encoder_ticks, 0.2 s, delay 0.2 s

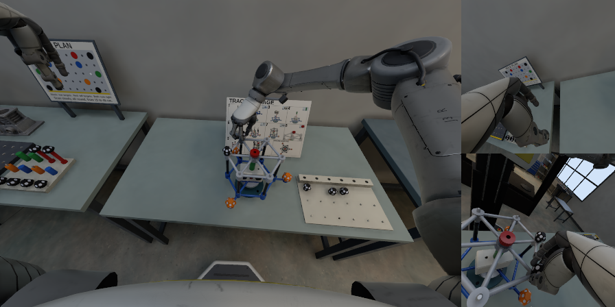R joints 93 38 -109 69 -27 66 72, 611 -34 1029, 3 1 -100, -65 76 -1, 18, tips 16 32 133, 27 62 135, 6 71 135, -11 47 60. L joints 88 104 -60 134 84 -91 81, 501 418 1312, 0 0 -100, -87 -49 0, 35, tips 13 -16 134, 16 -87 136, 7 -47 80, -11 -43 71. Torso joints 792. Base. Camera 129 4 1487, 64 2 -77, 3 -100 0
3103,2480,808,2828,1739,2802,2870,18,16,32,133,27,62,135,6,71,135,-11,47,60,3050,3227,1368,3578,3007,1013,2972,35,13,-16,134,16,-87,136,7,-47,80,-11,-43,71,792,0,0,2048

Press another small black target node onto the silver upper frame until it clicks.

3095,2471,805,2819,1737,2803,2864,0,21,74,113,22,44,127,6,47,125,-11,47,60,3050,3225,1368,3574,3006,1013,2970,35,13,-15,134,16,-87,136,7,-47,80,-11,-44,71,791,0,0,2048
